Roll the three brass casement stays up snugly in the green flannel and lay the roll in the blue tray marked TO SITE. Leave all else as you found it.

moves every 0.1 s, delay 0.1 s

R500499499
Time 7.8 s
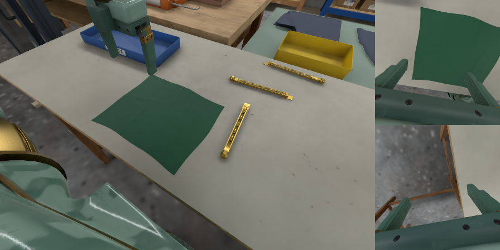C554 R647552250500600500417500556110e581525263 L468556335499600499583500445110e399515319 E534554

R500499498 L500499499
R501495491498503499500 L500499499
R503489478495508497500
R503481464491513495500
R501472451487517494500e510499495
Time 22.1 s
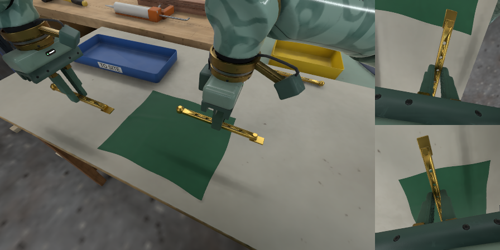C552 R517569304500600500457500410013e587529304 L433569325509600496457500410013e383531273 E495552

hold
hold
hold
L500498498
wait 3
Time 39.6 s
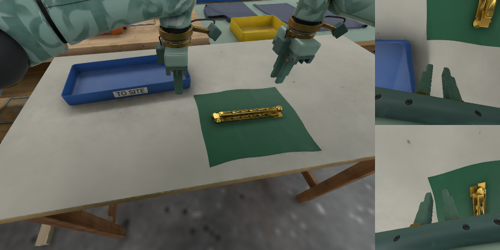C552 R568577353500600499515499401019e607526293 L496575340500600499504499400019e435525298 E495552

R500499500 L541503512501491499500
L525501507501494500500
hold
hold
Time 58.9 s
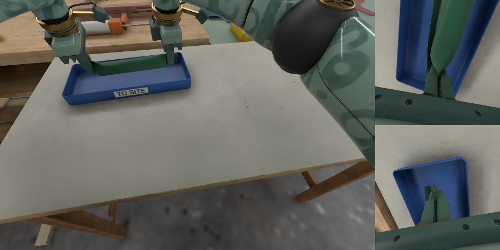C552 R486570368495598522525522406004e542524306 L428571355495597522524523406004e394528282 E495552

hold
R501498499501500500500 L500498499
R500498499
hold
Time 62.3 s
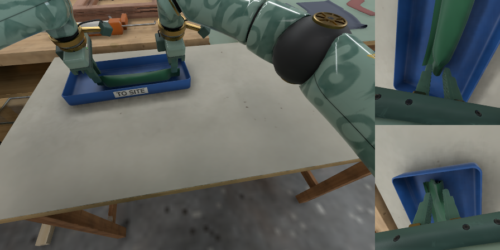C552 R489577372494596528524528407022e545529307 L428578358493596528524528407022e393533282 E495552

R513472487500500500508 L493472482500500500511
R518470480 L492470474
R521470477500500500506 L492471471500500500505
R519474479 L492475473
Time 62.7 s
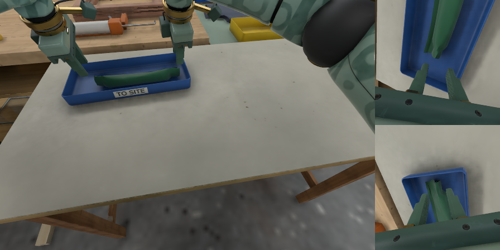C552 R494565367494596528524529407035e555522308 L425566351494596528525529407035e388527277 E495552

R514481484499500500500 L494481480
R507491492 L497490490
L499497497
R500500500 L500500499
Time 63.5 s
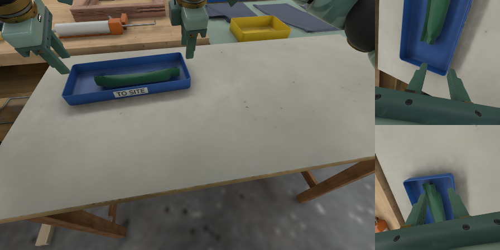C552 R500557360494596528524528407041e564517307 L423558343494596528525529407040e383523272 E495552

hold
hold
hold
hold
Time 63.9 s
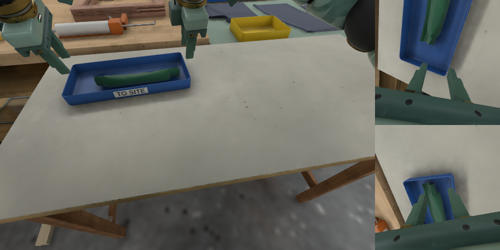C552 R500557360494596528524528407041e564517307 L423558343494596528525529407040e383523272 E495552

hold
hold
hold
hold
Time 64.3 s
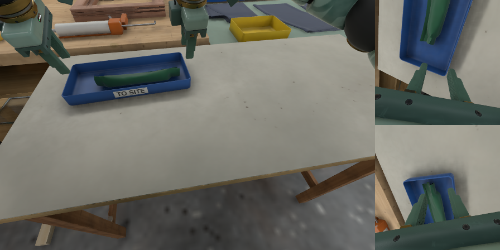C552 R500557360494596528524528407041e564517307 L423558343494596528525529407040e383523272 E495552

done
